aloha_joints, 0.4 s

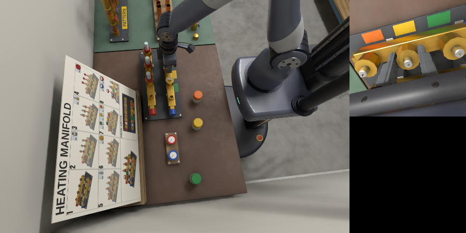R joints 14 39 99 0 42 164, 458 -97 84, 0 0 -100, -4 100 0, 34. Torso joints 519. Base. Camera 507 369 801, -6 -31 -95, -99 12 3
[0.239, 0.680, 1.723, 0.002, 0.741, 2.864, 0.31, 0.519, 0.000, 0.000, 0.000]

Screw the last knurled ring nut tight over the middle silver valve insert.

[0.236, 0.681, 1.718, 0.002, 0.746, 2.871, 0.40, 0.519, 0.000, 0.000, 0.000]
